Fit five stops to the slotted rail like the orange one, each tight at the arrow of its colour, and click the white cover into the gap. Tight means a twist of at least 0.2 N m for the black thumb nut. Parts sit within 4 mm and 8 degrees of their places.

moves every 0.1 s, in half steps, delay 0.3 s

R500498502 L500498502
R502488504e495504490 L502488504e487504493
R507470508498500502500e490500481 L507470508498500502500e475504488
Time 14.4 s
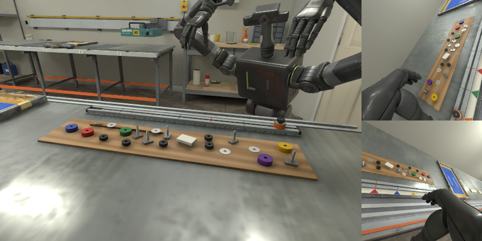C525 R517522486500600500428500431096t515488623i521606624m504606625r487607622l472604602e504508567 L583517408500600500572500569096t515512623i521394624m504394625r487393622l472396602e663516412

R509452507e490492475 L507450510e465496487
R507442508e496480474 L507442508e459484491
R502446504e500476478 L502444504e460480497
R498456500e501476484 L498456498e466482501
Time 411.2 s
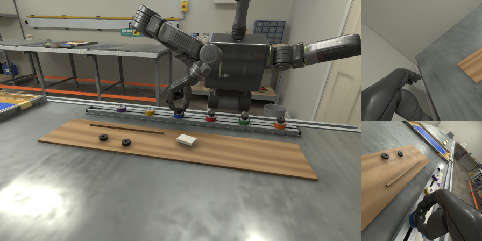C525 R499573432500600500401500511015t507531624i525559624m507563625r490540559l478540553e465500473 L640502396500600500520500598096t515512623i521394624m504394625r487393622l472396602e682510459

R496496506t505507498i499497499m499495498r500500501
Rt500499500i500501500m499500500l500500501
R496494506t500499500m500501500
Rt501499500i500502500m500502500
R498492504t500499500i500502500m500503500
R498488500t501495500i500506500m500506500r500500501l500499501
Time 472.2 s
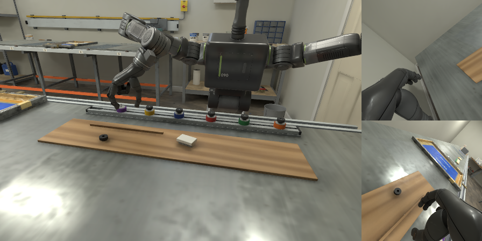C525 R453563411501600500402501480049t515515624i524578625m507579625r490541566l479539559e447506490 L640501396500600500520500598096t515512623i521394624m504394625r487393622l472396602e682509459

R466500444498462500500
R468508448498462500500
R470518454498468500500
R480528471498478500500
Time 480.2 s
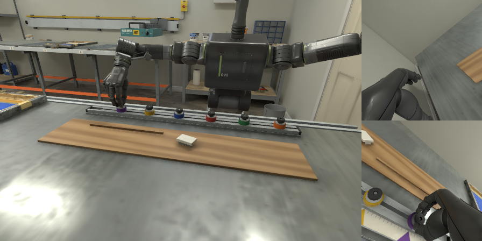C525 R441573443500600500472500404018t515526624i523559625m506561625r490543556l478541551e431535543 L640501396500600500520500598096t515512623i521394624m504394625r487393622l472396602e682509459

R500498502500538500500
R500498502500538500500
R498498502500538500500
R498498502502538500500
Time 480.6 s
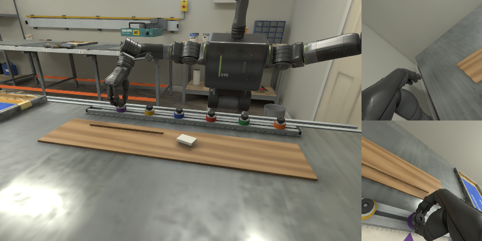C525 R441573443500600499448500415018t514526624i523559625m506562625r490543556l478541551e431533540 L640501396500600500520500598096t515512623i521394624m504394625r487393622l472396602e682509459

R500498502502538500500
R500498502500538502500
R500498502500538502500
R498498502500538500500
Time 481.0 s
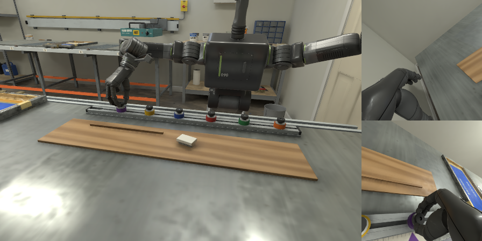C525 R441573443500600500427500432018t514527624i523559625m506562625r490543556l478541551e431530535 L640501396500600500520500598096t515512623i521394624m504394625r487393622l472396602e682509459

R498498502500538500500e505478465
R500498502500538500500
R500498502500538500500t502510498
R500500502502538500500
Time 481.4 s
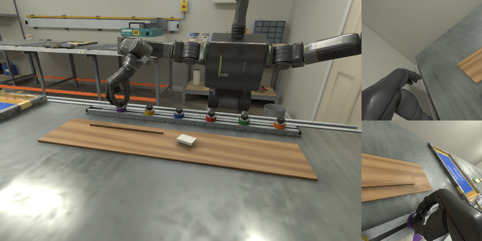C525 R440573443500600500411500454018t514527624i523559625m506562625r490543556l478541551e431526528 L640501396500600500520500598096t515512623i521394624m504394625r487393622l472396602e682509459

R498498502502538500500
R500498502500536500500
R500498504500536500500e510478467
R500498504500538500500
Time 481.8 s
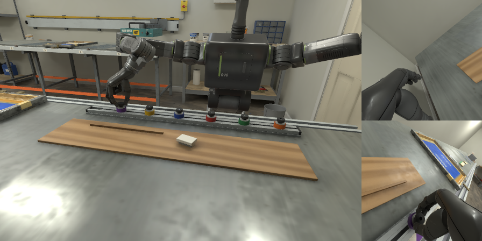C525 R440573443500600500402500480018t515527624i523559625m506562625r490543556l478541551e432523521 L640501396500600500520500598096t515512623i521394624m504394625r487393622l472396602e682509459

R500498502500538500500
R500500502500538500500
R500498502500538500500
R500498504500538500500
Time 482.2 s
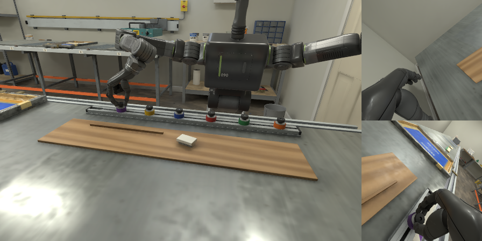C525 R440573443500600500400500506018t515527624i523559625m506562625r490543556l478541551e433519514 L640501396500600500520500598096t515512623i521394624m504394625r487393622l472396602e682509459

R500498504502536500500
R500498504502536500500
R500500502500538500500e512486473
R500500502500538500500
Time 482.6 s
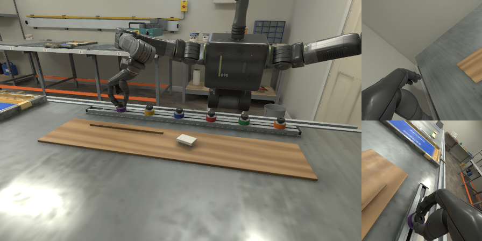C525 R440573444500600500405500532018t515527624i523559625m506562625r490543556l478541551e435518508 L640501396500600500520500598096t515512623i521394624m504394625r487393622l472396602e682509459

R500498504500538500500e512484477
R500498504500538500500
R500498502500538500500
R500498502500538500500e512486479
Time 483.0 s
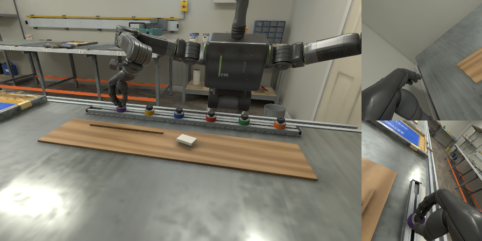C525 R440573444500600500417500556018t515527624i523559625m506562625r490543556l478541551e437515503 L640501396500600500520500598096t515512623i521394624m504394625r487393622l472396602e682509459

R500498504500536500500
R500498504500538500500e513482483
R500500504500538500500
R500498502500538500500e513488481
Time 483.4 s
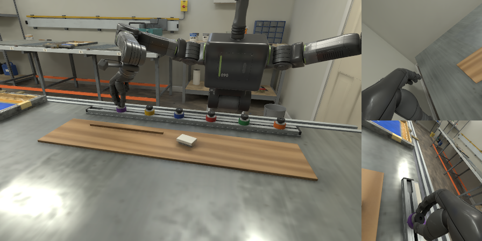C525 R440573444500600500435500576018t515527624i523559625m506562625r490543556l478541551e439513499 L640501396500600500520500598096t515512623i521394624m504394625r487393622l472396602e682509459

R500500504500538500500
R500498502500536500500e509492487
R502498504500538498500
R502498504500538500500e509492489
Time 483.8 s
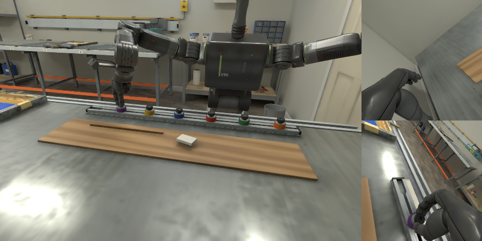C525 R440573444500600500458500591018t515527624i523559625m506562625r490543556l478541551e441511496 L640502396500600500520500598096t515512623i521394624m504394625r487393622l472396602e682509459

R500500504500536500500
R500498502500536500500
R502498502500538500500t500511497i500497499m499493498
R502498504500536500500t500510497i500498499
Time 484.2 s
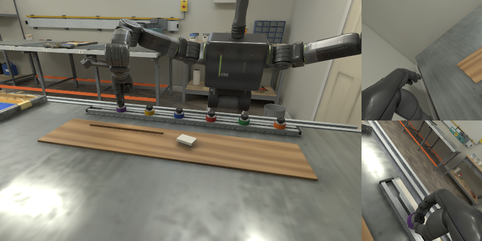C525 R440573445500600500483500599018t515527624i523559625m506561625r490543556l478541551e443510494 L640502396500600500520500598096t515512623i521394624m504394625r487393622l472396602e682510459

R500498504500524500500
R500500502e504496496
Rt500510498
hold
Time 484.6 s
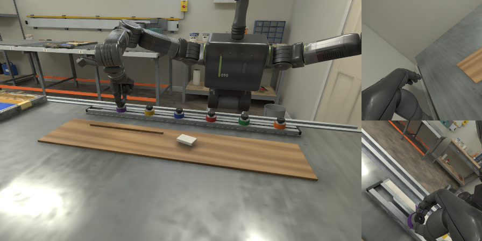C525 R440573445500600500506500600018t515527624i524559625m506561625r490543556l478541551e443511494 L640501396500600500520500598096t515512623i521394624m504394625r487393622l472396602e682509459

hold
hold
R500498502498496500500t500509498m500495498
R500498502498492500500t500503499i500499500m500498499
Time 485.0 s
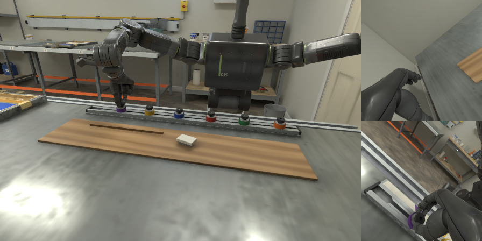C525 R440573445500600500507500600018t515527624i524559625m506561625r490543556l478541551e443511493 L640501396500600500520500598096t515512623i521394624m504394625r487393622l472396602e682509459

R500498502500490500500t500499500i500501500m500501500
R500498500500484500500t500498500i500501500m500501500
R502500500500452500500t500498500i500502500m500502500
R502498500500418500500t500498500i500503500m500503500
R502498502500398500500t500496500i500507500m500506500r500499501l500499501e494484525
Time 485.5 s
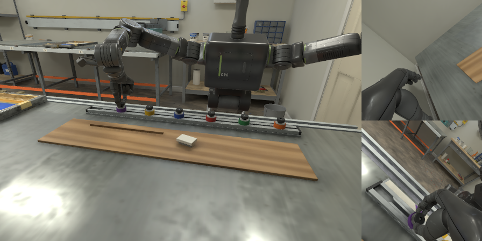C525 R440573445500600500501500600020t515525624i524559625m506562625r490543556l478541551e443510494 L640501396500600500520500598096t515512623i521394624m504394625r487393622l472396602e682509459

R500496502500394500500t500497500i500508500m500506500r500500503l500499504
R500498502500392500500t500499500r500499504l500499503
R500498500500392500500t500502500r500498507l501499506
R502498500498394500500
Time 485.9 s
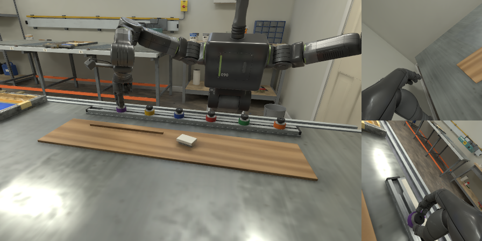C525 R441573444500600500447500585028t515522624i524565625m506567625r490542557l478541552e441508499 L640501396500600500520500598096t515512623i521394624m504394625r487393622l472396602e682509459

R502498502498394500500t500502500m501500500r500499504l501499504e466540581
R502500502500394500500r500500502e465560589
R500498502500394502500r500500502e469576593
R500498502500392502500
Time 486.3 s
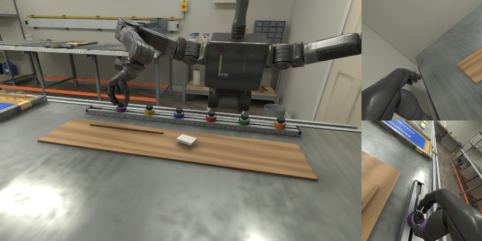C525 R441573444501600500403501524031t515523624i524569625m506570625r490540564l479539558e435512513 L640501396500600500520500598096t515512623i521394624m504394625r487393622l472396602e682509459

R498498502498392500500
R500498502498394500500
R500498502500394500500
R500498502500396500500
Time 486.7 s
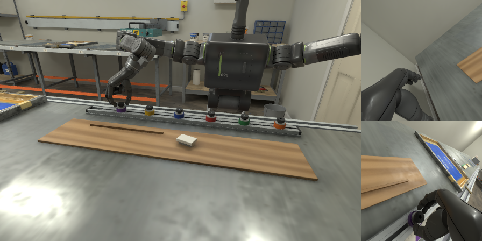C525 R441573444500600500413500451030t515524624i524569625m507570625r490540566l479539559e431527532 L640501396500600500520500598096t515512623i521394624m504394625r487393622l472396602e682509459

R500500500498402498500
R500498500498434498500
R500496500498472498500
hold
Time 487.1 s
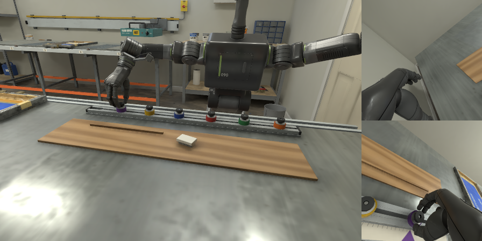C525 R441573444499600501469500405030t515524624i524569625m507570625r490540566l479539559e431536544 L640501396500600500520500598096t515512623i521394624m504394625r487393622l472396602e682509459

hold
hold
hold
R502500502500504500500t500504500i500496500m500495500
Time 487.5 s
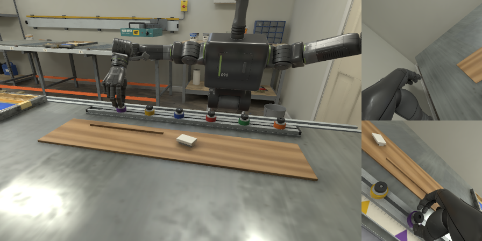C525 R441573444500600499489499401030t515524624i524569625m507570625r490540566l479539559e432537545 L640501396500600500520500598096t515512623i521394624m504394625r487393622l472396602e682509459

R502500502500508500500t500505500
R502498502500510500500i500496500m500495500
R500496502500510500500t500504500i500495500m500495500
R500498502500512500500t500499500m500495500
R500498500500522500500t500501500i499500500m500499500
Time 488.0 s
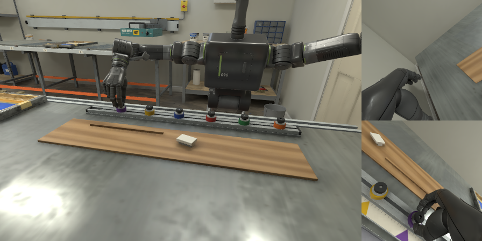C525 R441573444500600499486499401023t515527624i524566625m507565625r490540566l479539559e432536545 L640501396500600500520500598096t515512623i521394624m504394625r487393622l472396602e682509459

R502498502502550500500t500507498i499499499m499498498r500500499
R502498502502580500500t501513497i499497499m499496498r500500497l500500498
R502498500500598500500t502515496i499493498m499494497l501500497
R502498500500604500500r500500497e496444424 Le500500502
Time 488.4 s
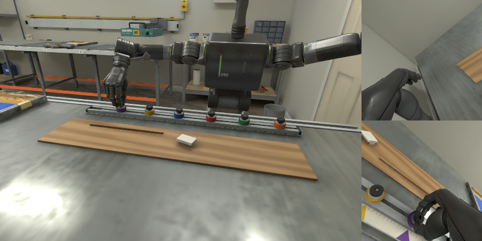C525 R441573444500600500473500404022t515527625i524564625m507563626r490540566l479539559e431535543 L640501396500600500520500598096t515512623i521394624m504394625r487393622l472396602e682509459

R502496500500606502500i499492498m500493498r500500497l501501497
R500496500500606502500r500500497
R500498500500606502500r500500497l500500498e516444398
R500498502500606500500t504513496i499493498r500500497l500500498
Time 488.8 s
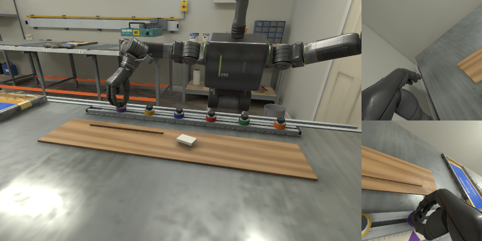C525 R441573444501600500418501442018t513530624i524564625m506563625r490540563l479539556e431526530 L640501396500600500520500598096t515512623i521394624m504394625r487393622l472396602e682509459

R500496502502604500500e527462408
R500498502502606500500
R500498500502606500500r500501498l500501498
R500498500500606498500e529478438
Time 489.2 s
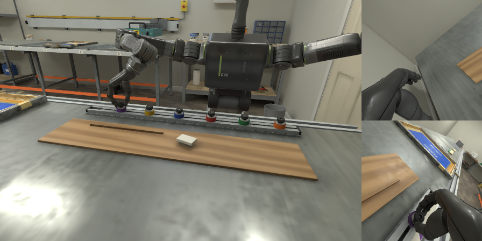C525 R441573444500600499401500513018t514529624i524563625m506562625r490540559l479540553e435516511 L640501396500600500520500598096t515512623i521394624m504394625r487393622l472396602e682509459

R498498502500606498500e532470443
R498496502500606500500r499501499l500501499e529474454
R498496502500608500500e521488464
R498496500500602498500
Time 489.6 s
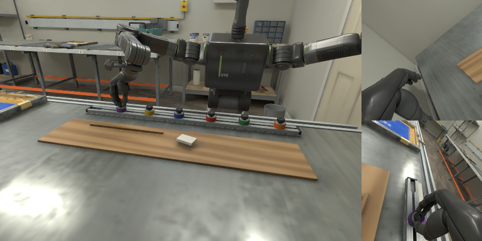C525 R441573444500600499435501576018t514529624i524563625m506562625r490541557l479541551e440512498 L640501396500600500520500598096t515512623i521394624m504394625r487393622l472396602e682509459

R498498500500568498500r500502499e507502487
R500496500500530498500
R500496502
hold
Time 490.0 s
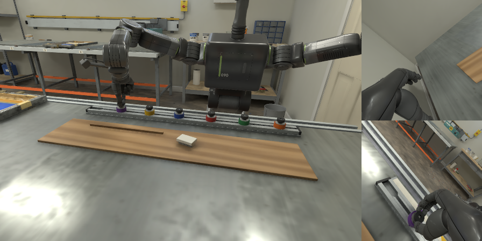C525 R441573444500600500500500600018t514529624i524563625m506562625r490542556l478542551e443511493 L640502396500600500520500598096t515512623i521394624m504394625r487393622l472396602e682509459

hold
R500496500498496500500t503511497i499494498m500496498
R500496502498492500500t501504499i500498499m500498499
R500498502500490500500t500499500i500501500m500501500
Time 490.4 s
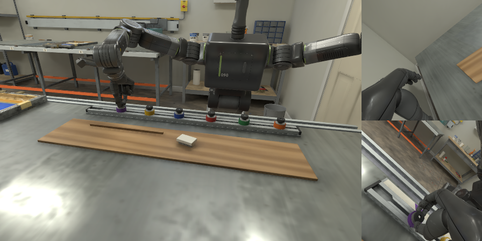C525 R441573444500600500507500600018t514529624i524563625m506562625r490543556l478542551e443511493 L640501396500600500520500598096t515512623i521394624m504394625r487393622l472396602e682509459

R500498502500484500500t500499500i500501500m500501500
R500498500500452500500t500498500i500502500m500502500
R500496502500418500500t500498500i500502500m500502500
R502498502500398500500t500496500i500504500m500504500e494484525
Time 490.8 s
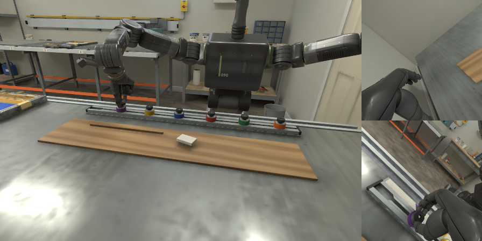C525 R441573444500600500501500600021t515528624i524565625m506563625r490543556l478542551e443511493 L640501396500600500520500598096t515512623i521394624m504394625r487393622l472396602e682509459

R500498502500394500500t500498500
R500498502500392500500i500502500
R500498502500394500500m500503500r500499502l500499501
R502498502500392500500r500496503l501498505
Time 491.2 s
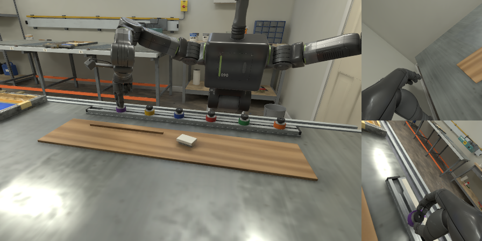C525 R441573444500600500446500584027t514525624i524568625m506566625r490543556l478542551e442508498 L640501396500600500520500598096t515512623i521394624m504394625r487393622l472396602e682509459

R502500502500392500500t500499500r500499505l500499504e466538579
R500498502498394500500r500499504l501498504e465560589
R500498502498394500500r500501505l500499504e467576597
R500498504498392502500r500499505l501499504
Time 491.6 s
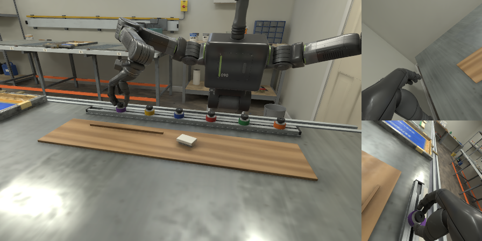C525 R441573444501600500403500524029t514525624i524569625m506570625r490541558l478540553e436512512 L640501396500600500520500598096t515512623i521394624m504394625r487393622l472396602e682509459

R498498504500392502500l500501503
R500498502500394500500r500500502l500500502
R500498502500396500500r500500501l500500501
R500500502498396498500
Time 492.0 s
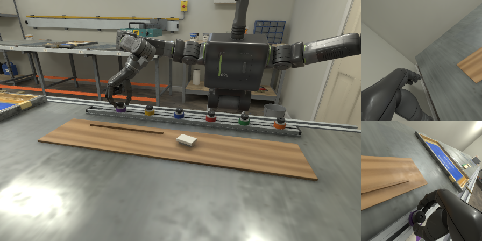C525 R441573444500600500413500450030t514524624i524569625m506570625r490540564l479539558e431527532 L640501396500600500520500598096t515512623i521394624m504394625r487393622l472396602e682509459

R498500502498400498500
R498498502498432498500
R500496500498472498500
hold
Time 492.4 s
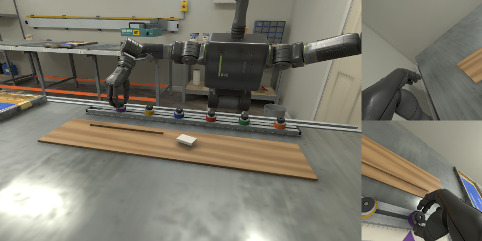C525 R441573444499600500469500405030t514524624i524569625m506570625r490540566l478539560e431536544 L640501396500600500520500598096t515512623i521394624m504394625r487393622l472396602e682509459

hold
R502498502500500500500
R500498502t501503501i500495500m500495500
R498498502500504500500t501504501
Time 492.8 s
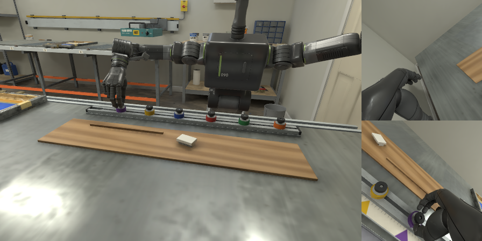C525 R441573444500600500489500401030t514524624i524569625m506570625r490540566l478539560e432537545 L640501396500600500520500598096t515512623i521394624m504394625r487393622l472396602e682509459

R498498502500508500500i500495500m500495500
R500498502500510500500t500506500i500495500m500494500
R500498502500512500500t500501500i500495500
R502498502500516500500t500503499i499499499m500499499
R502500502500530500500t501509497i499498499m500498498r500500499l501500499
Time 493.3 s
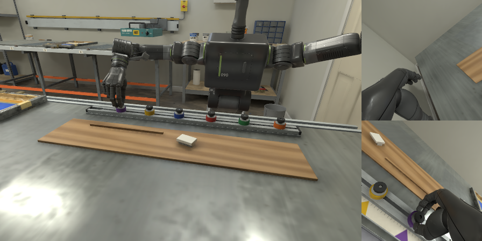C525 R441573444500600500486500401022t515527625i524564625m506565626r490540566l478539560e432537545 L640501396500600500520500598096t515512623i521394624m504394625r487393622l472396602e682509459

R502500502502560500500t501515496i499496499m500496498r500500497l501500497
R502498502502586500500t502516495i499493498m500493497
R502498500500600500500t502515496r500500497l501500497
R500498500498604500500m499491497r500500497l501500497e498442420 Le500500502
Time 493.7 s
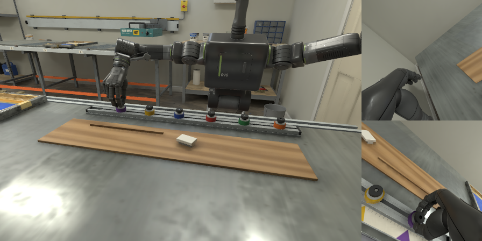C525 R441573444500600500469500405020t515528624i524563625m506564625r490540565l479539559e431535543 L640501396500600500520500598096t515512623i521394624m504394625r487393622l472396602e682509459

R500496500500606500500
R500496502500606500500r500500497l500500498
R502498502502606500500t503514496m500492497r500500497l500500498e518444398
R502498502502606500500
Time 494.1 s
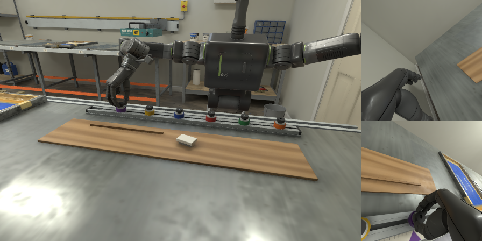C525 R441573444501600499415500447018t514530624i524562625m506564625r490540561l479539555e431525529 L640501396500600500520500598096t515512623i521394624m504394625r487393622l472396602e682509459

R502498502502606500500
R502498502502604500500r500501499l500501499
R502498502500606500500e529484428
R502498502500606500500e531474437
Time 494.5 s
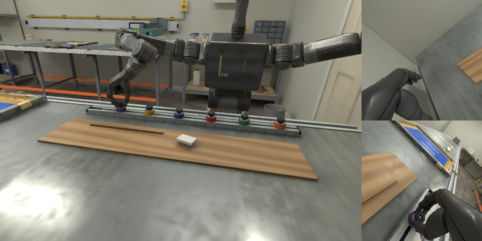C525 R441573444500600499402500518018t515529624i524562625m506564625r491540558l479539553e435516509 L640501396500600500520500598096t515512623i521394624m504394625r487393622l472396602e682509459

R502498502500604500500r499501499l500501499e530474448
R500496502500604498500e527476458
R500498502500604498500
R500498502500592500500r500501499l500501499e510502479
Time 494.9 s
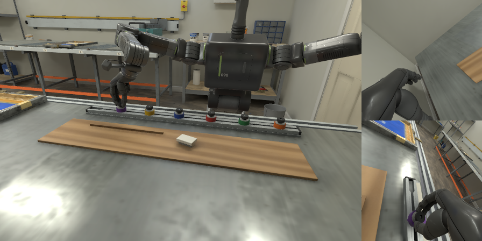C525 R441573444500600500440500580018t515529624i524562625m506564625r491541558l479540552e441512497 L640501396500600500520500598096t515512623i521394624m504394625r487393622l472396602e682509459

R502498502500554500500
Rt502513496r500502499
Rt502510498i499496499m500494498
hold
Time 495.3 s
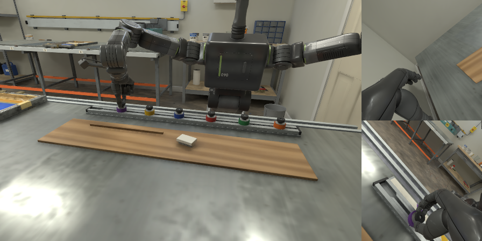C525 R441573444500600500503500600018t515529624i524562625m506564625r490542556l478541551e443511493 L640501396500600500520500598096t515512623i521394624m504394625r487393622l472396602e682509459

Rt501509498m500495498
R500498502500498500500t501504499i500498499m500497499
R500498502500494500500t500500499i500500499m499500500
R500498502500490500500t500499500i500501500m500501500
R500498502500488500500t500499500i500502500m500502500
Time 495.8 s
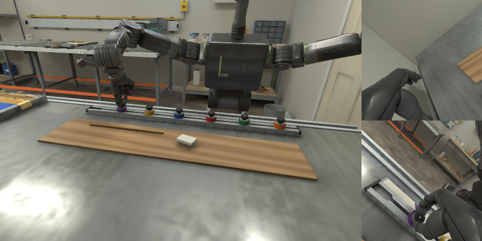C525 R441573444500600500506500600019t515529625i524562625m507564625r490543556l478542551e443511493 L640501396500600500520500598096t515512623i521394624m504394625r487393622l472396602e682509459

R500498502498464500500t500498500i500502500m500503500
R500498502498426500500t500497500i500504500m500504500e501482510
R500498502500402500500t500497500
R502496502500394500500i500503500m500503500r500499501l500499501
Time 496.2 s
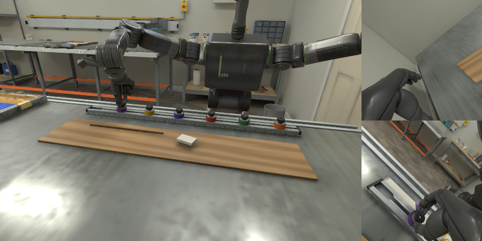C525 R441573444500600500498500600023t515527624i524564625m506565626r490543556l478542551e443511493 L640501396500600500520500598096t515512623i521394624m504394625r487393622l472396602e682509459

R500498502500392500500i500502500m500501500r500500503
R500498502500394502500r500499505l501498505
R500498502500394502500r500497505l501499504e475506564
R502498502500394500500r500498506e469528573
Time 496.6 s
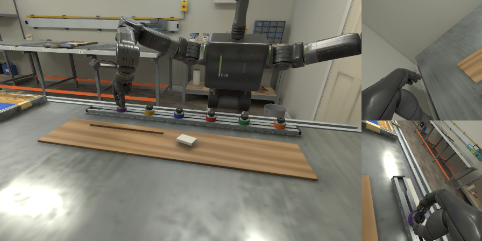C525 R441573444501600500435501576029t515524624i524568625m506569626r490542556l478541551e441508500 L640501396500600500520500598096t515512623i521394624m504394625r487393622l472396602e682509459

R502498502500392500500r500500503l501499503e463556587
R500500502500392500500r500501503
R498498502498394500500r500500502l500499503e474576600
R500498502498394500500
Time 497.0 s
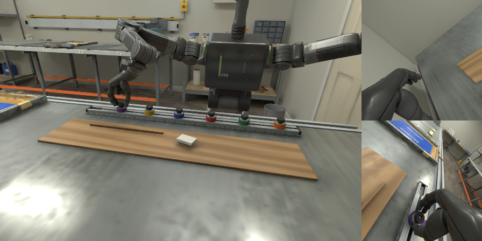C525 R442573444500600500401500511030t515524624i524569625m506570626r490540563l479540555e434514515 L640501396499600500520500598096t515512623i521394624m504394625r487393622l472396602e682509459

R498498504500394500500
R500498502500392500500r500500501l500501501
R500498502498396500500
R500498502498398498500
